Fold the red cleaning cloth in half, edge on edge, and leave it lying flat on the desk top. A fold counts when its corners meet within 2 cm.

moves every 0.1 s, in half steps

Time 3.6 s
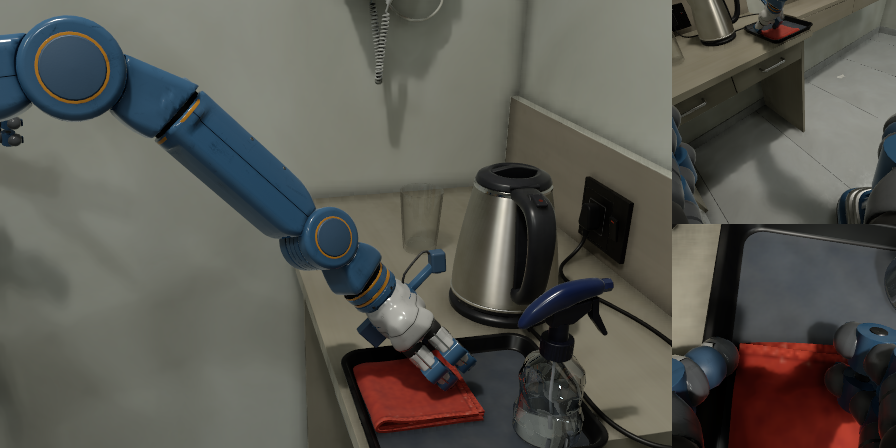C523 R530621434568573506519490402054t500461615i515538617m485538617e435532421 L359574511584525452449504414115t500572616i515429617m485429617e280496510

hold
hold
R497502499498496501500t500505500i500495500m500495500
R497502497494494500500t500510500i500489500m500489500
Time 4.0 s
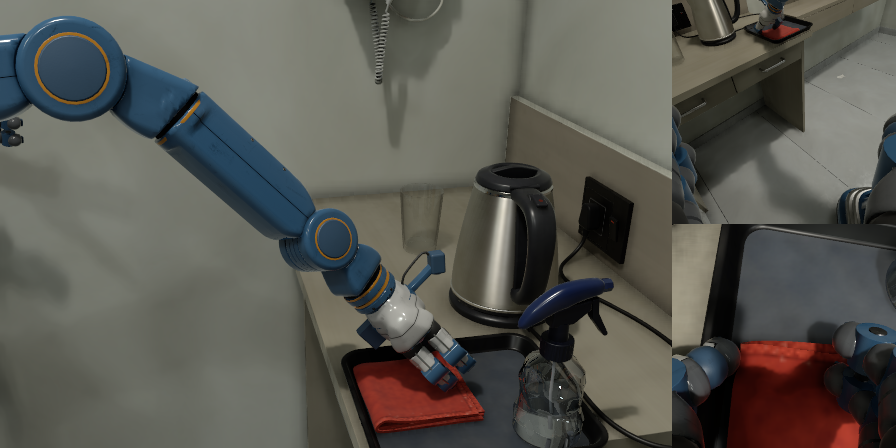C523 R530622434568573507521489403051t500463615i515536617m485536617e435532421 L359575511584525452449504414115t500572616i515429617m485429617e280496510

R498500494491492499500t500511500i500488500m500488500
R498500494491490499500t500504500i500496500m500496500
R500500494494492500500t500505498i500495498m499495498
R500500494496494499500t500510496i500491497m499491497
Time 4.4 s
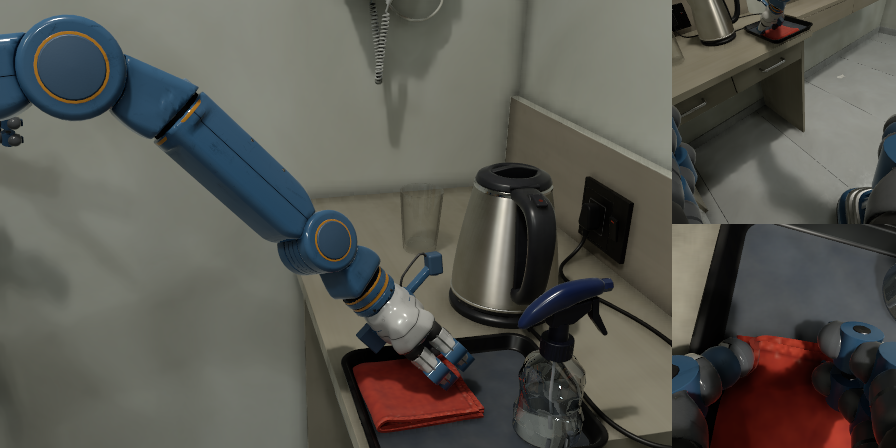C523 R530622433568573507527484405035t500471615i515528617m485529617e435531421 L359574511584525452449504414115t500572616i515429617m485429617e280496510

R500500494494494500500t500514495i500489496m499488496
R500500494494494500500t500511496
R500498494496494499500t500507497i500493497m500492497
R500498494496494499500t500504499i500495499
